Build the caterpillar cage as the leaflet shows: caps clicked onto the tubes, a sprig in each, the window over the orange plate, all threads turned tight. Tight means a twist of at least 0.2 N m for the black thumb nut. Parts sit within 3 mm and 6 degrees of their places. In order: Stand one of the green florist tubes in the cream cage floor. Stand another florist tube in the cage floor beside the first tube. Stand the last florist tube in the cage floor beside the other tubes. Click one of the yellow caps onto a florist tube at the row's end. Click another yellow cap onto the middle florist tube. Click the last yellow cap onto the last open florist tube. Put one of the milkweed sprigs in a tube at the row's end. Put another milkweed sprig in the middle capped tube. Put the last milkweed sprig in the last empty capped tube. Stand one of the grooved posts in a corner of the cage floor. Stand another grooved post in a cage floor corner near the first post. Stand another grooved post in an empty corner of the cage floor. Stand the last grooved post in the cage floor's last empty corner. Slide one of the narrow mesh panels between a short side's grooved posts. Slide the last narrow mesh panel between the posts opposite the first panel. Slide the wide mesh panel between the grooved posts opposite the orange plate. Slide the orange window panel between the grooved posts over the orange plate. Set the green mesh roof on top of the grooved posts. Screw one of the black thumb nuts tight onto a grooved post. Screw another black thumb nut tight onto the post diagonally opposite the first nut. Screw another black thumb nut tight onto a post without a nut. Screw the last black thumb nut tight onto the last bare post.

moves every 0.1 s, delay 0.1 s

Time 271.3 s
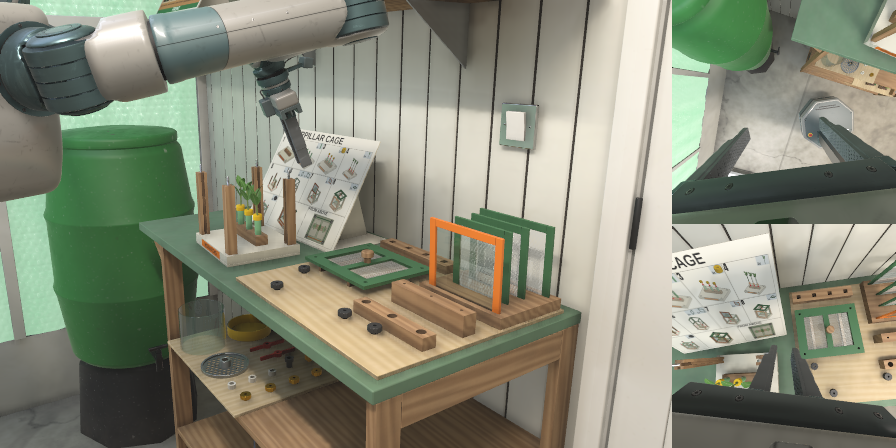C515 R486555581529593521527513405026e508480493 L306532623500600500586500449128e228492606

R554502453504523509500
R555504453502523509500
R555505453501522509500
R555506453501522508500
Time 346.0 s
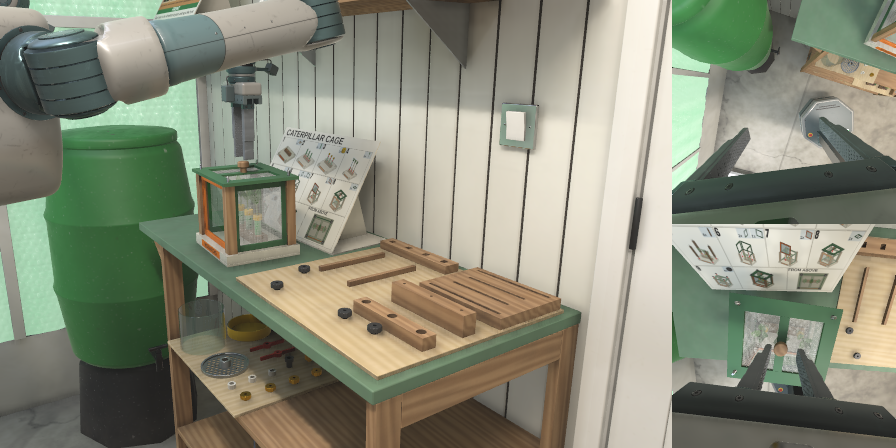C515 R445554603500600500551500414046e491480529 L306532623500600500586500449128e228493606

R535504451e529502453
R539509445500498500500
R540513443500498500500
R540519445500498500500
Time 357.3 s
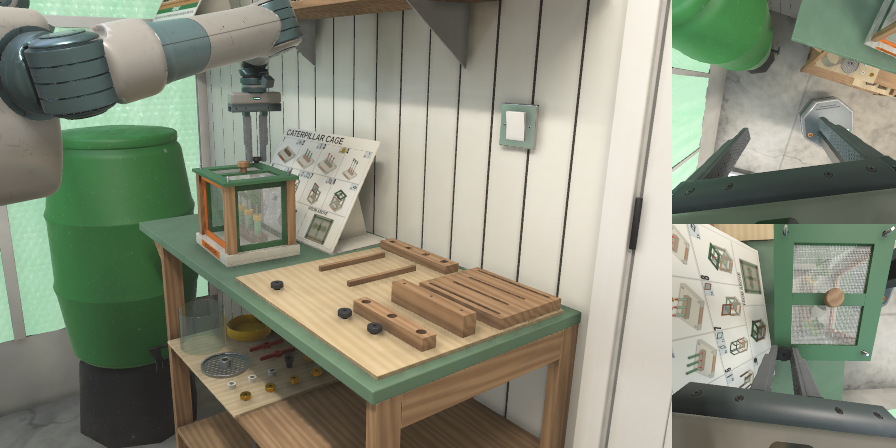C515 R447563636500600500402500479025e468483553 L306532623500600500586500449128e228493606

R500499498500569500500
R500499498500570500500e492492504
R500499498500570500500
R500499498500570500500
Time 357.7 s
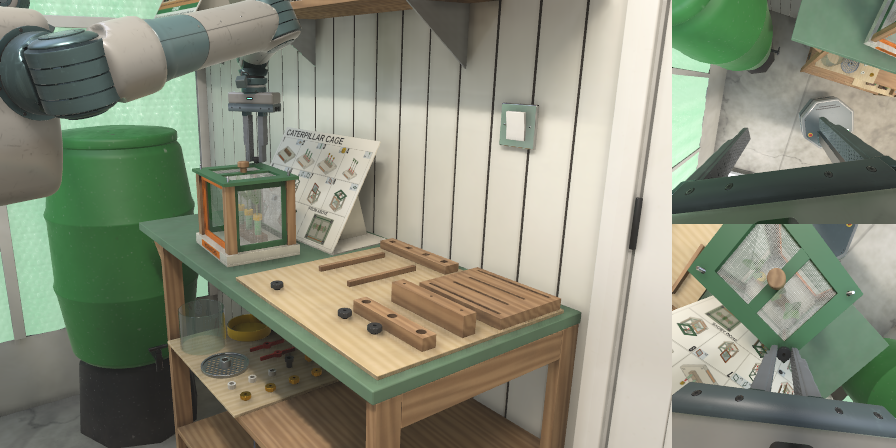C515 R447563636500600500416500553025e466479553 L306532623500600500586500449128e228493606

R500499498500569500500
R501499498500569500500
R501499498500569500500e490491504
R501499498500569500500
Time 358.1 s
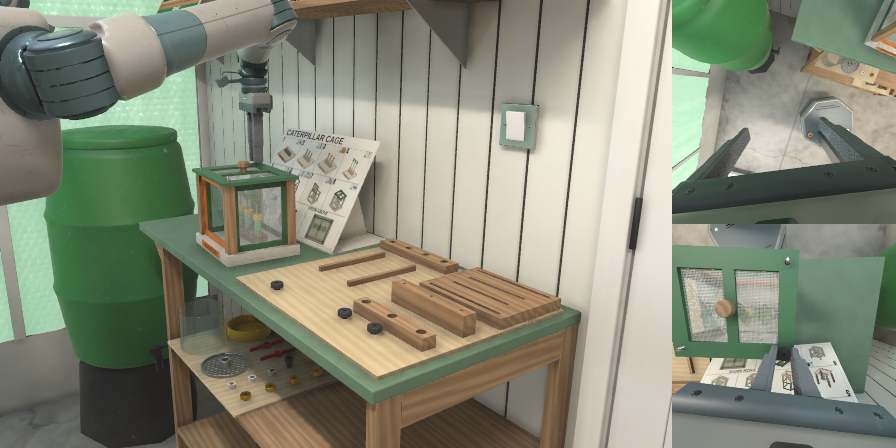C515 R447563636500600500477500597025e465476554 L306532623500600500586500449128e228493606

R500499499500569500500
R500499499500569500500
R500499498500566500500
R500499498500548500500
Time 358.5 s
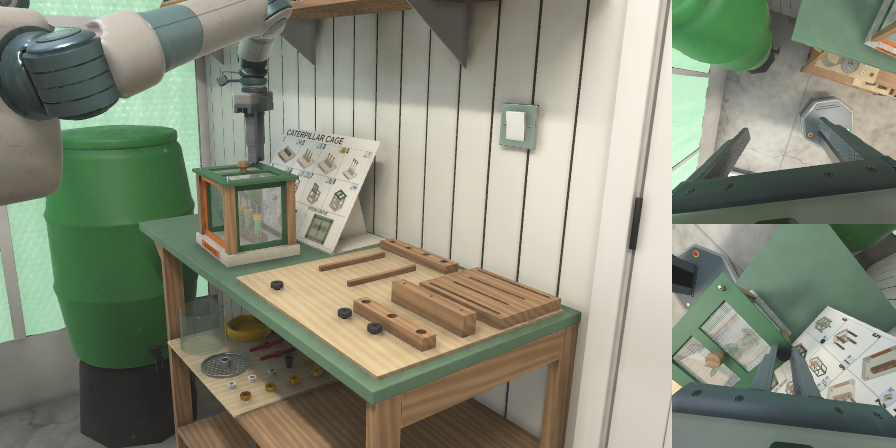C515 R447563636500600500551500586025e462472554 L306532623500600500586500449128e228493606

R500499498500527500500
hold
hold
hold
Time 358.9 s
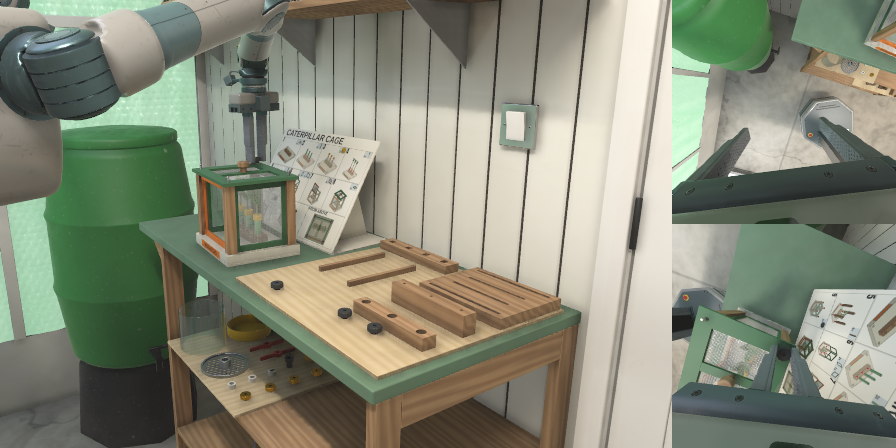C515 R447563636500600500570500572025e461471554 L306532623500600500586500449128e228493606

hold
R500499498500500500510
R500499498500500500509
hold
hold
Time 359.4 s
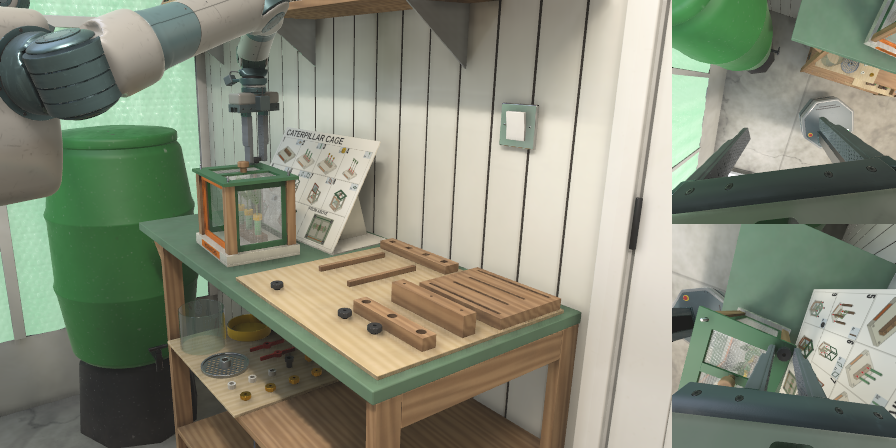C515 R447563636500600500570500572034e461471554 L306532623500600500586500449128e228493606

R501499498500488500500
R501499498500466500500
R501499498500444501500
R501499498500431501500
R501499499501427500500
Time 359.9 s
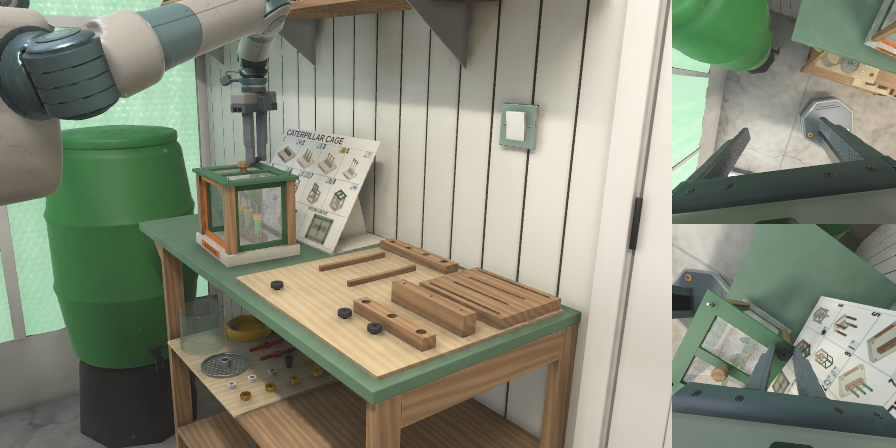C515 R447563636500600499538501593034e463474554 L306532623500600500586500449128e228493606

R500499499501426500500e505513501
R500499498501425500500
R500499498500425500500
R501499498500425500500
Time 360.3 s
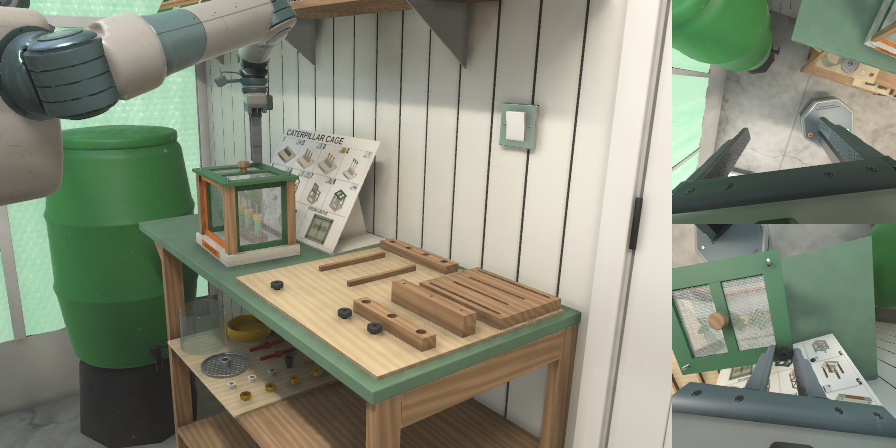C515 R447563636500600500457500590034e465478553 L306532623500600500586500449128e228493606

R501500498500425500500
R500499499500425500500
R500499498500425500500e501511502
R500499498500425500500
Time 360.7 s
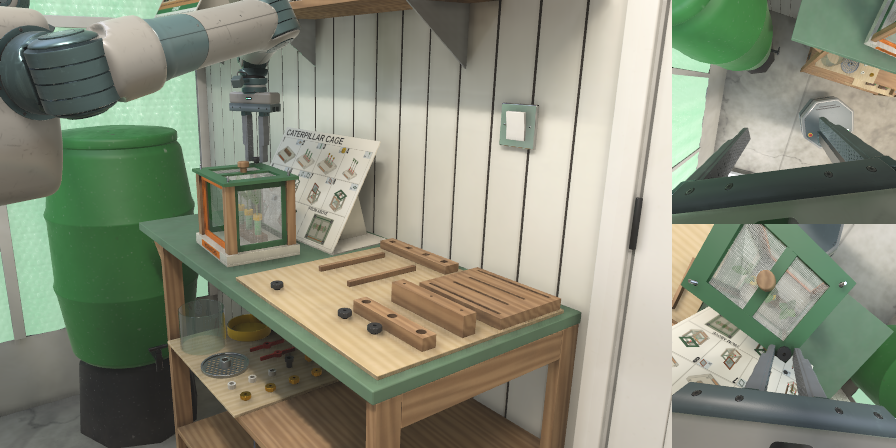C515 R447563636500600500404500529034e467482553 L306532623500600500586500449128e228493606

R500499498500425501500
R500499498500425501500
R500499498500425501500
R501499498501425500500
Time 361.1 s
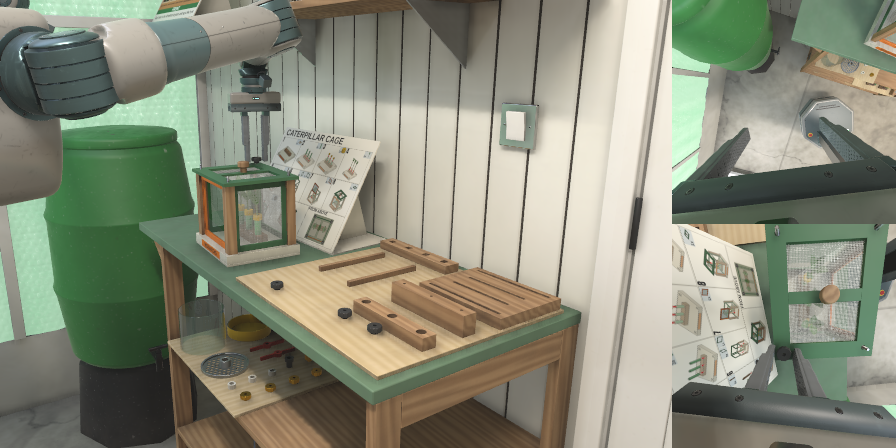C515 R447563636500600500415500448034e468485553 L306532623500600500586500449128e228493606

R500499499501425500500e500508502
R500499499501425500500
R500499498500426500500
R500499498500426500500
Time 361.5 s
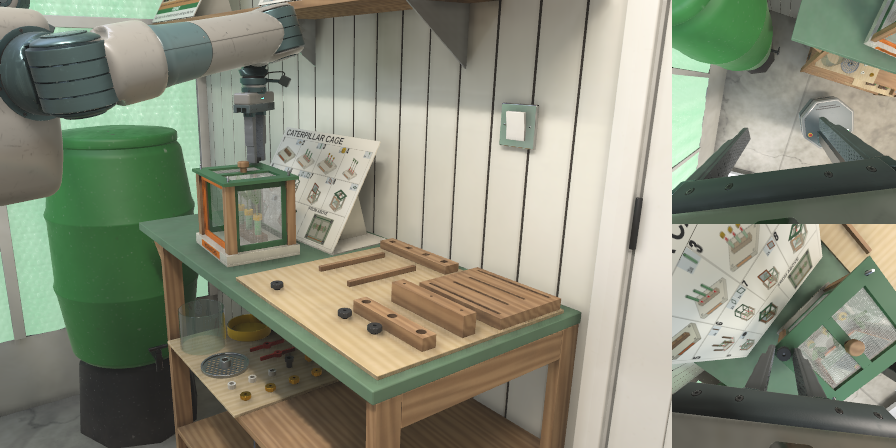C515 R447563636500600500482500402034e469487553 L306532623500600500586500449128e228493606

R501499498500425500500
R501499499500425500500
R501499498500425500500
R500500498500425500500e497506504
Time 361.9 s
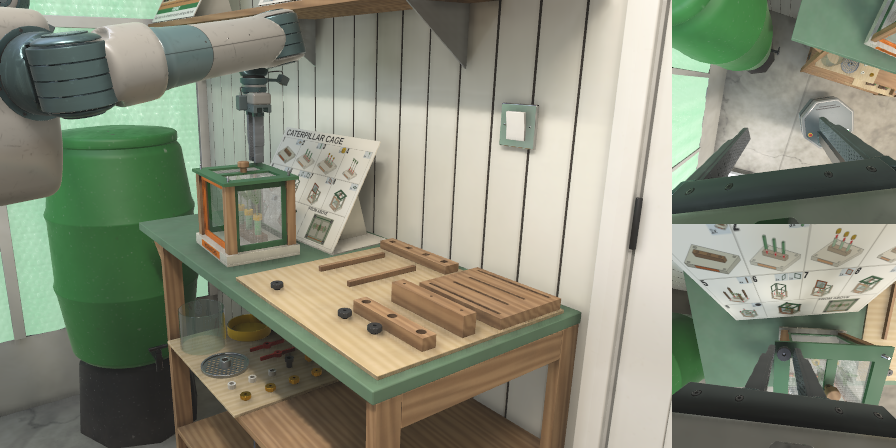C515 R447563636500600500560500420034e470490553 L306532623500600500586500449128e228493606

R500499498500425500500
R500499498500438500500
R500499498500460500500
hold
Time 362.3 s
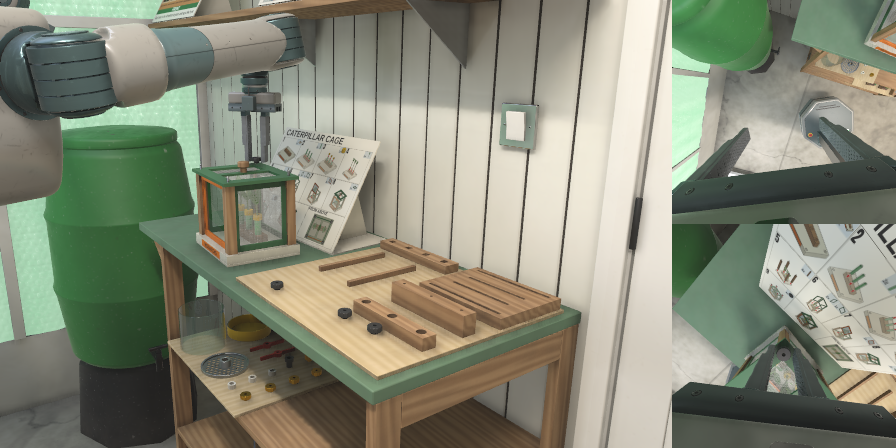C515 R447563636500600500599500486034e470491553 L306532623500600500586500449128e228493606

hold
R500499498500499500466
hold
hold
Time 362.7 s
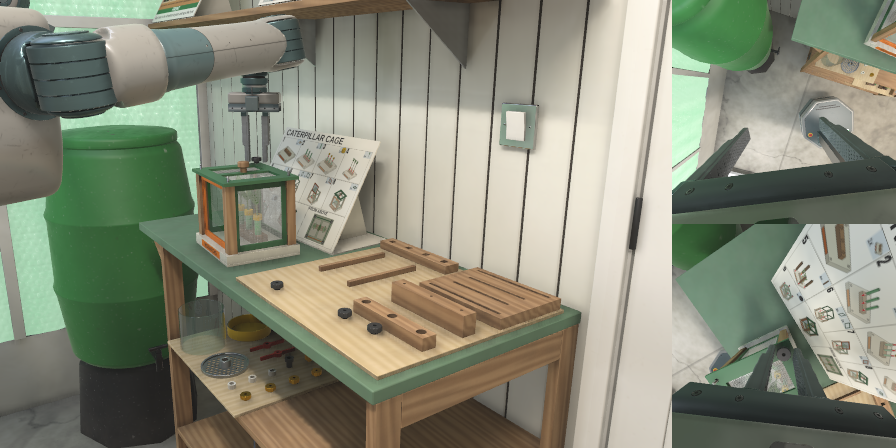C515 R447563636500600500600500495024e470491553 L306532623500600500586500449128e228493606

hold
R500499499500512500500
R500499499500534500500
R500499498500556500500
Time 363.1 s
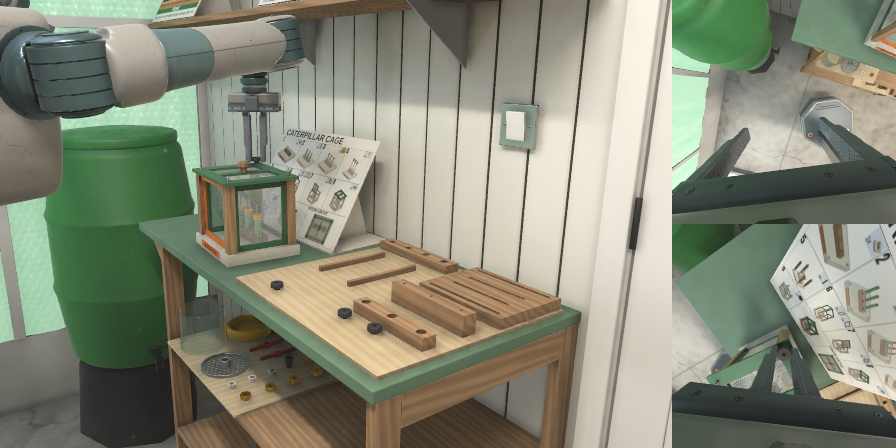C515 R447563636500600499599500484024e470491553 L306532623500600500586500449128e228493606

R500499498500569500500
R501499498500573500500
R501499498500574500500e496494502
R501499498500575500500
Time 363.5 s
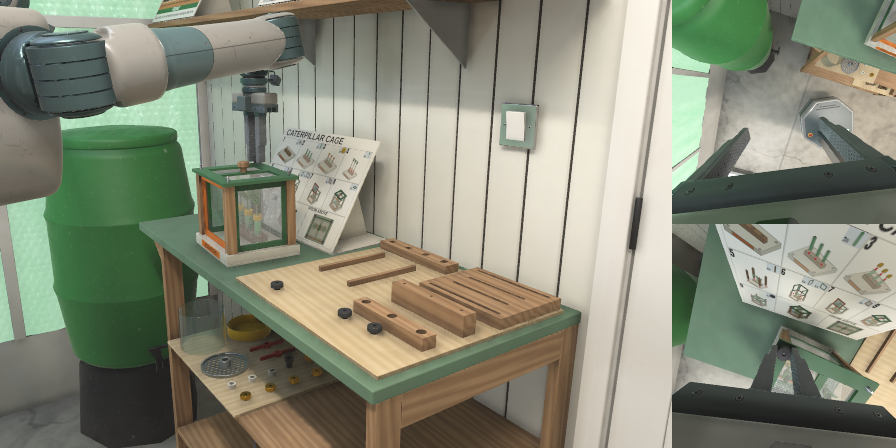C515 R447563636500600500559500419024e470489553 L306532623500600500586500449128e228493606

R500499498500575500500
R500499498500575499500
R500499498500575500500
R501499498500575500500
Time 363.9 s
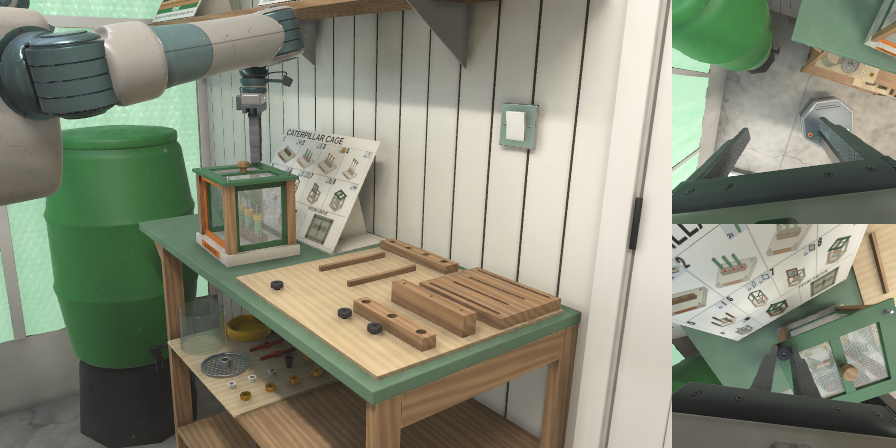C515 R447563636500600500479500402024e469487553 L306532623500600500586500449128e228493606

R501499498500575500500e494492503
R501499498499575500500
R500499498499575500500
R500499498499575500500
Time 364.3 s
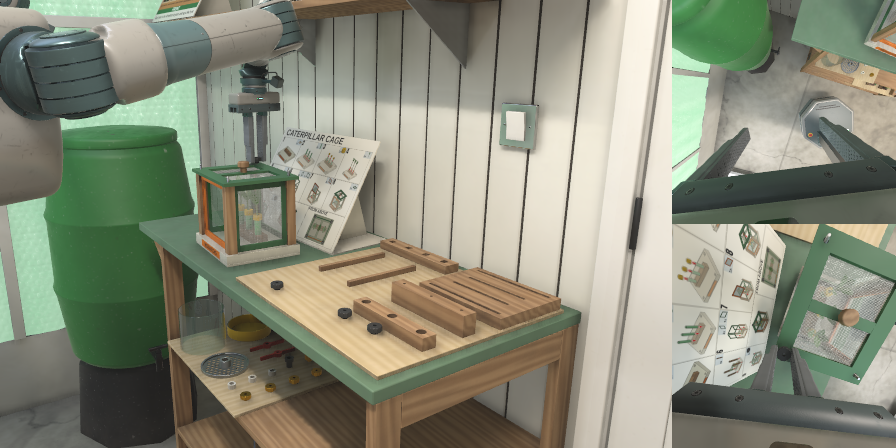C515 R447563636500600500413500450024e468484553 L306532623500600500586500449128e228493606

R500499498500575500500
R500499498500575500500
R500499498500575500500
R500499498500575500500e491490504
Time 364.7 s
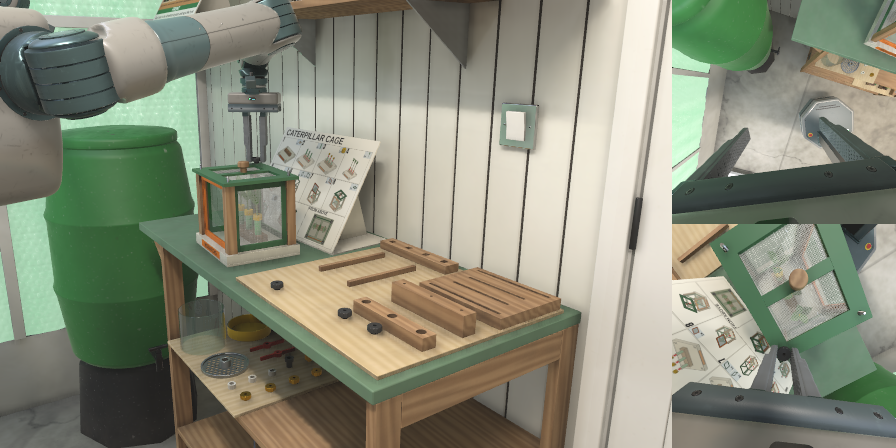C515 R447563636500600500405500531024e467481553 L306532623500600500586500449128e228493606

R500499498500575500500
R500499498500575500500
R500499498500575500500
R500499498500575500500
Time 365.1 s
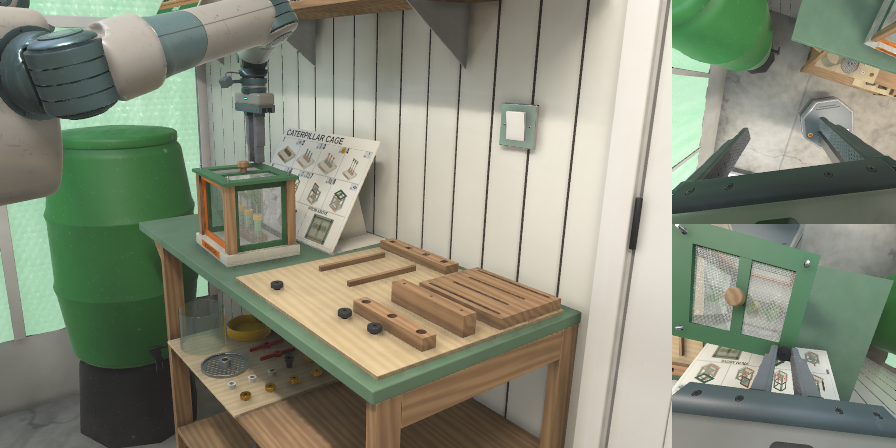C515 R447563636500600500459500591024e465477554 L306532623500600500586500449128e228493606

R500499498500575501500
R500499498500575500500
R500499498500575500500
R500499499500563500500
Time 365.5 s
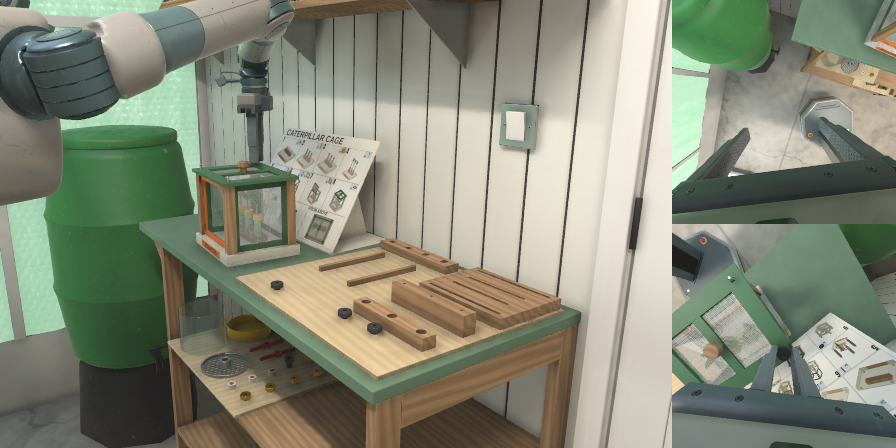C515 R447563636500600500540500591024e463474554 L306532623500600500586500449128e228493606

R501499499500541500500
hold
hold
R500499498
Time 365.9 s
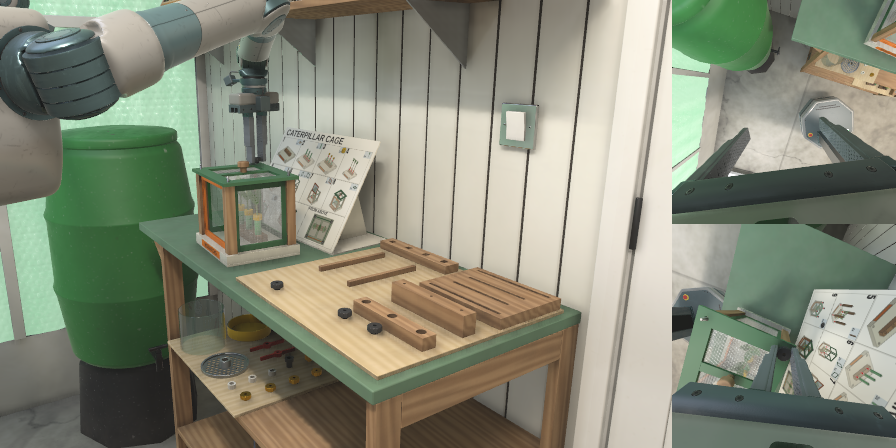C515 R447563636500600500570500572024e461472554 L306532623500600500586500449128e228493606

hold
hold
R500499498500500500510
hold
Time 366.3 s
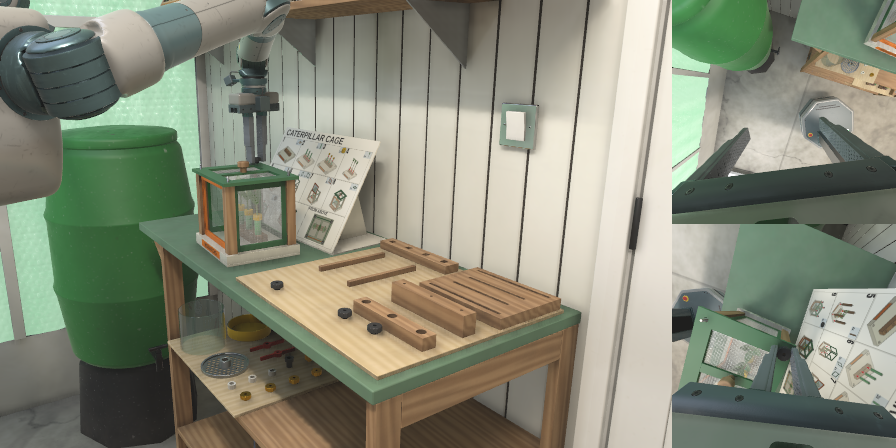C515 R447563636500600500570500571035e461472554 L306532623500600500586500449128e228493606

hold
hold
R500499498500496500500
R500499498500477500500
R501499498500454500500e503509501
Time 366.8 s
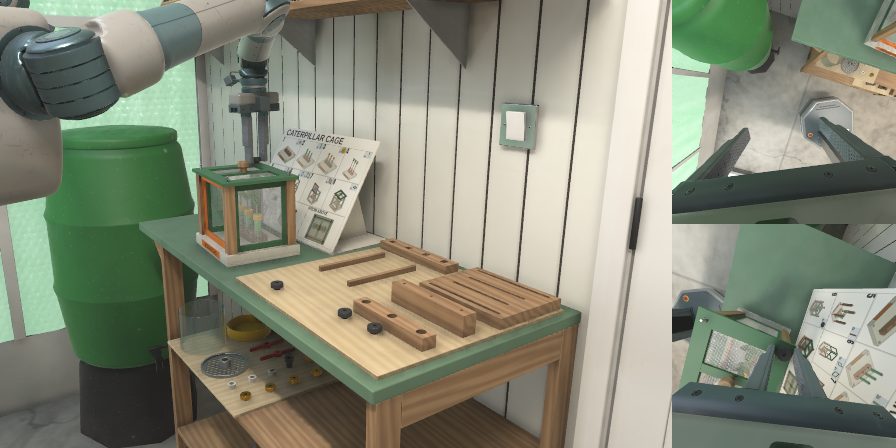C515 R447563636500600500568500573034e462472554 L306532623500600500586500449128e228493606

R501499498500436501500
R501499498501428500500
R500499499501426501500
R500499498501425500500
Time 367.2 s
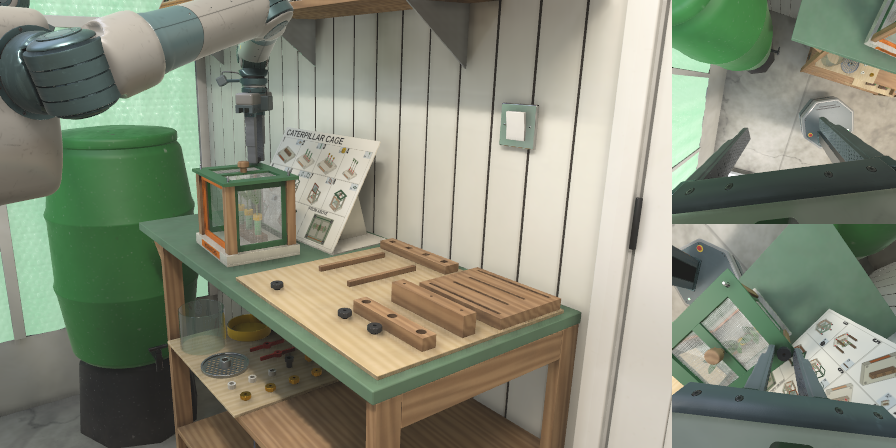C515 R447563636500600500508500600034e464476554 L306532623500600500586500449128e228493606

R501499498500425500500
R501499498500425500500
R501500498500425500500
R500499499501425500500e502511502
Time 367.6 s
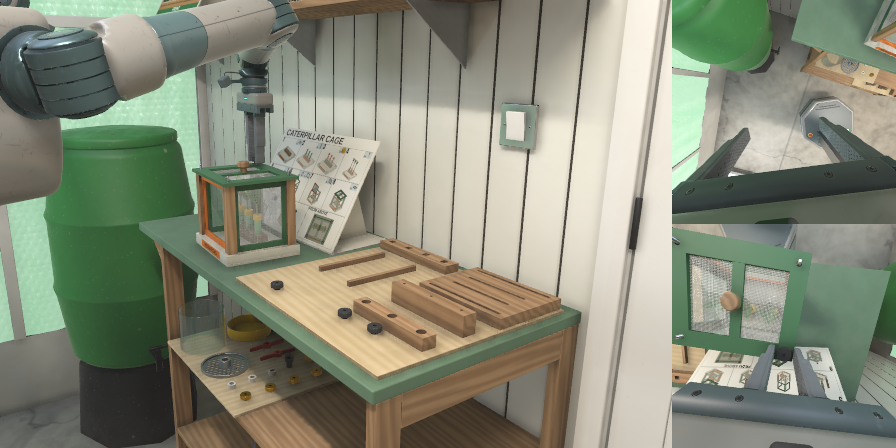C515 R447563636500600500431500573034e466480553 L306532623500600500586500449128e228493606

R500499498501425500500
R500499498501425500500
R500499498500425500500
R501499498500425500500
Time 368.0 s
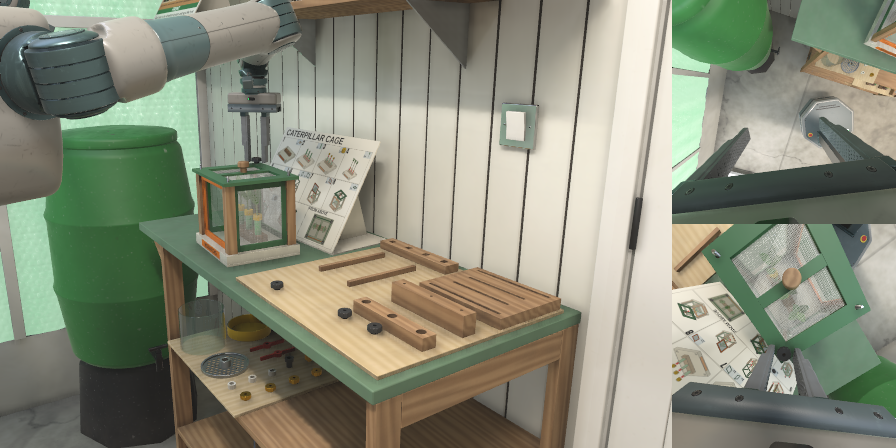C515 R447563636500600500400500497034e468483553 L306532623500600500586500449128e228493606

R500499499500426500500
R501499499500426500500
R500499498500425500500e499509503
R500499498500425500500
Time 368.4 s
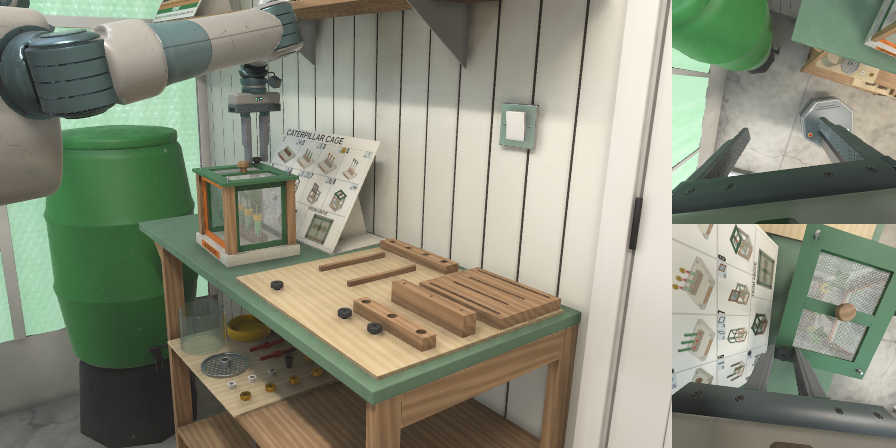C515 R447563636500600500435500424034e469486553 L306532623500600500586500449128e228493606

R500499498500425500500
R501499498500425500500
R501499498500425500500
R500499499500425500500
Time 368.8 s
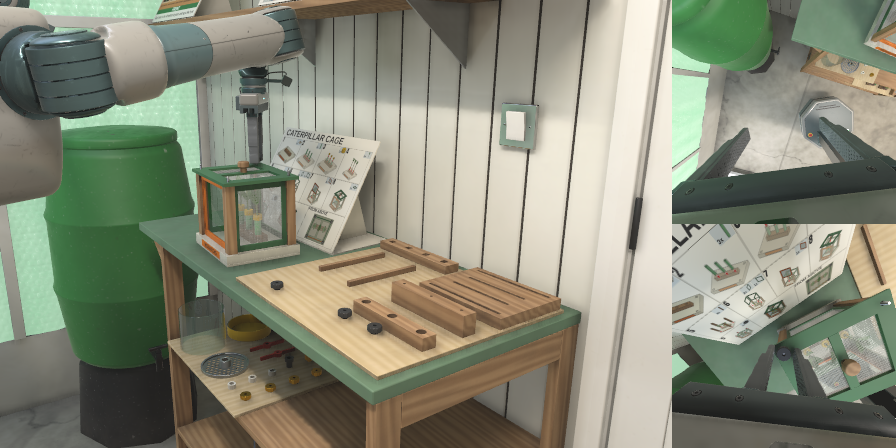C515 R447563636500600500513500401034e470488553 L306532623500600500586500449128e228493606

R500500498500425500500
R500499498500425500500e497505504
R500499498500425500500
R500498499500429500500
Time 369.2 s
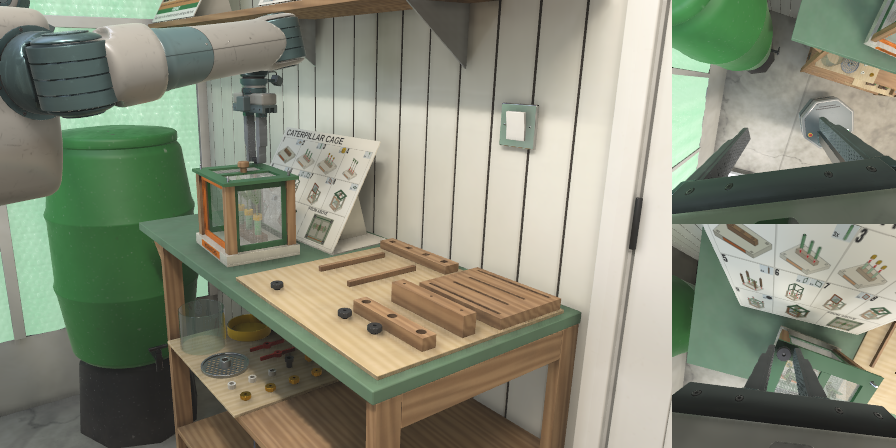C515 R447563636500600500582500443034e470490553 L306532623500600500586500449128e228493606

R500499499500448500500
hold
R500500498500489500500
R500499498500497500466
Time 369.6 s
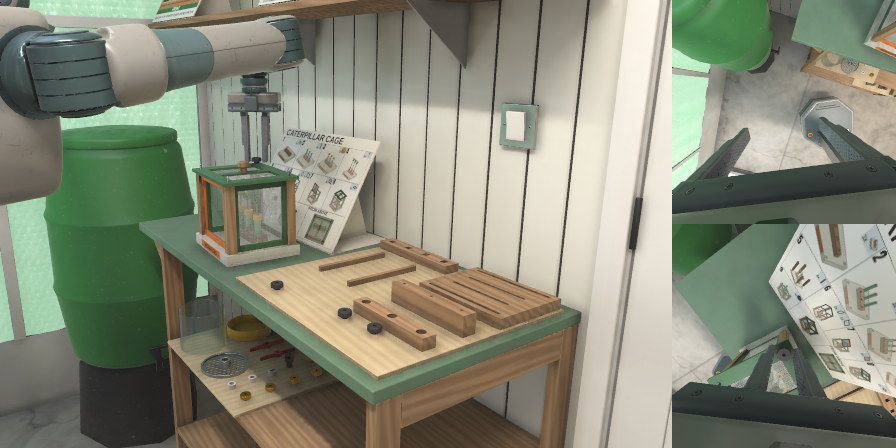C515 R447563636500600500600500495034e470491553 L306532623500600500586500449128e228493606

hold
hold
hold
R500499498500504500500
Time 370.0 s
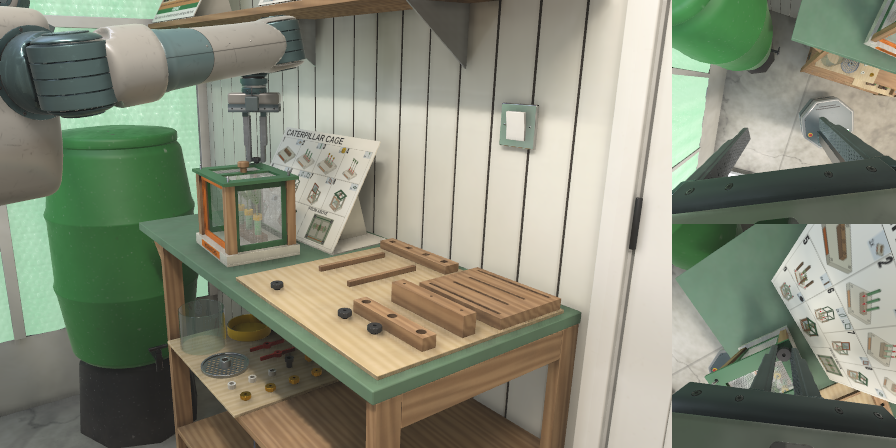C515 R447563636500600500600500496025e470491553 L306532623500600500586500449128e228493606

R500499498500524500500
R500499498500546500500
R500499498500564500500
R500499498500571500500
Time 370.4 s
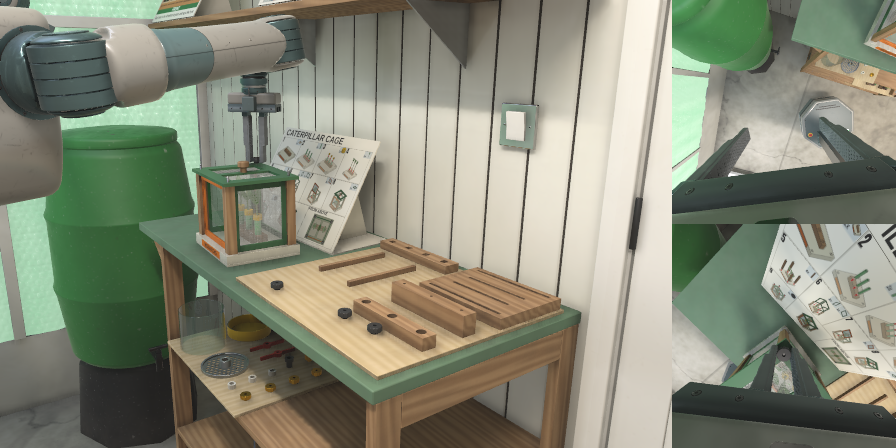C515 R447563636500600500591500458025e470491553 L306532623500600500586500449128e228493606

R500499498500574500500e495494503
R501499498500575500500
R501499498500575500500
R501499498500575500500
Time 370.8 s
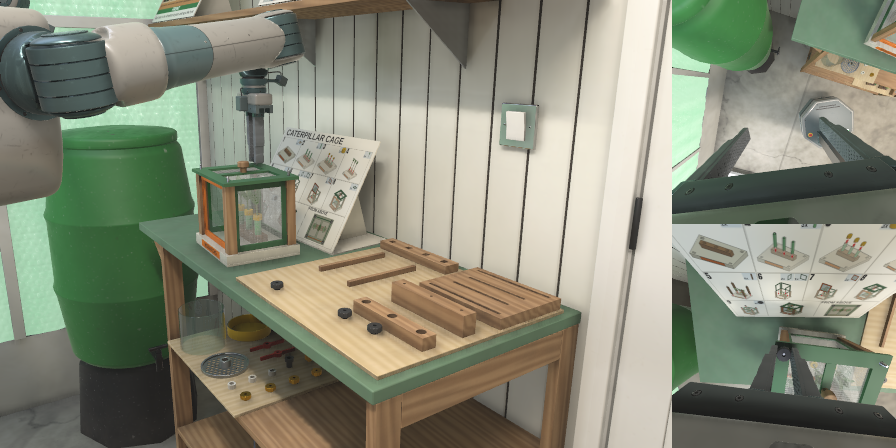C515 R447563636500600500531500405025e469488553 L306532623500600500586500449128e228493606

R500499498500575500500
R500499498500575500500
R500499498500575500500
R500499498500575500500e494492503
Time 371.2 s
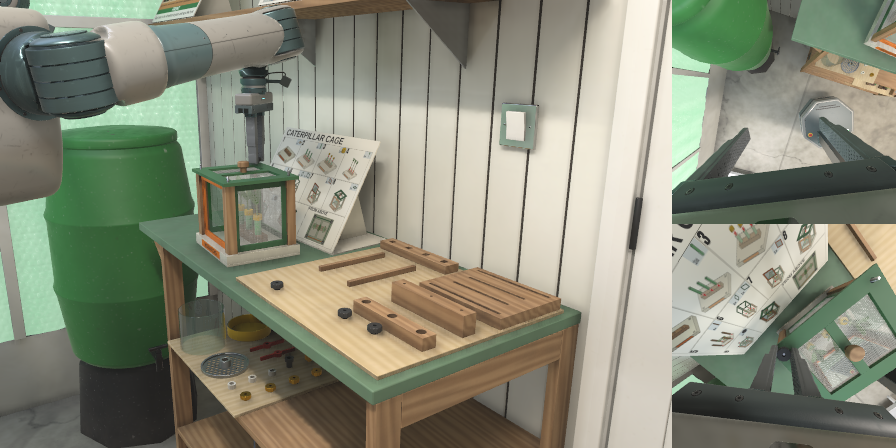C515 R447563636500600500450500413025e469486553 L306532623500600500586500449128e228493606

R500499498500575500500
R500499498500575500500
R500499498500575500500
R500499498500575500500
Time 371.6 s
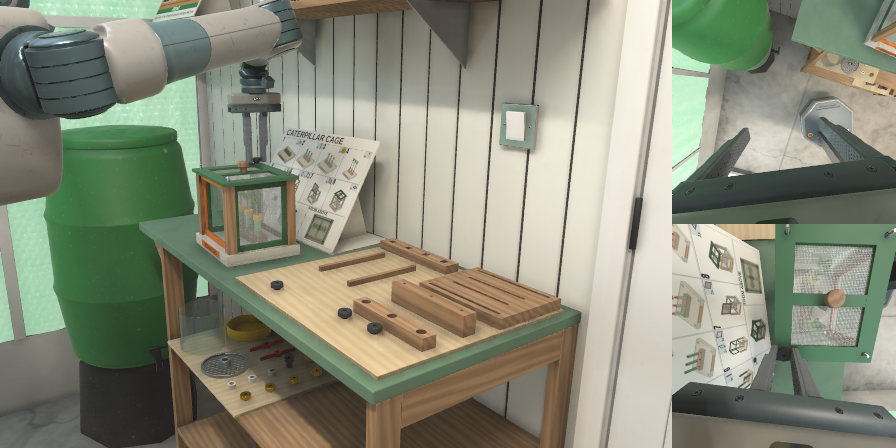C515 R447563636500600500402500479025e468483553 L306532623500600500586500449128e228493606

R500499498500575500500
R500499498500575500500e492491503
R500499498500575500500
R500499498500575501500
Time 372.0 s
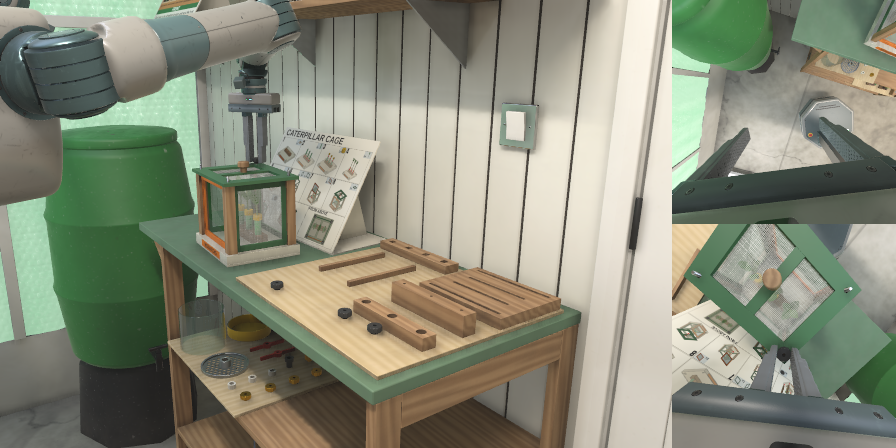C515 R447563636500600500419500559025e467480553 L306532623500600500586500449128e228493606

R501499498500575501500
R501499499500575500500
R501499499500575500500
R500499498500575500500
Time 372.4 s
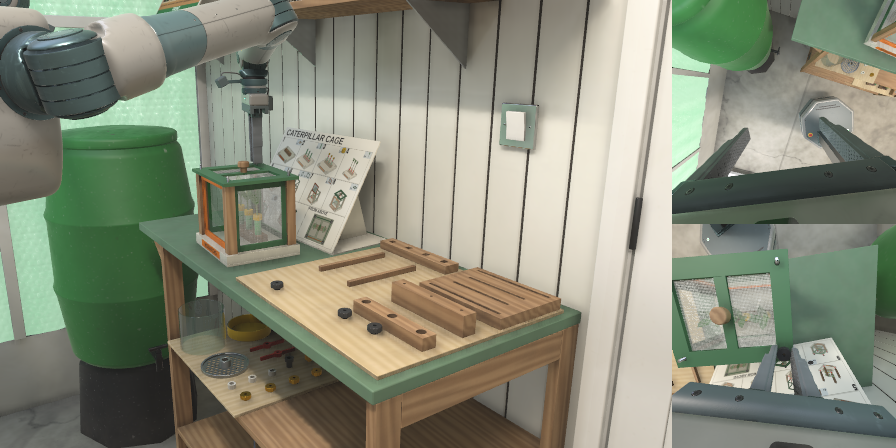C515 R447563636500600500489500599025e465477554 L306532623500600500586500449128e228493606

R500499498500575500500e488488504
R500499498500571500500
R500499498500552500500
hold
